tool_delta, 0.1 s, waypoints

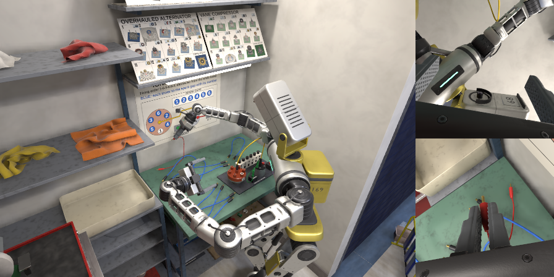R -194 787 1329, -62 74 -27, -27 13 96, 10. L -5 699 874, 72 13 68, -39 -74 55, 110. Base. Camera 1043, 0 52 86, 100 1 0

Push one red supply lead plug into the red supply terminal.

R492502401497494505490 L500500500501501501500 B500500500
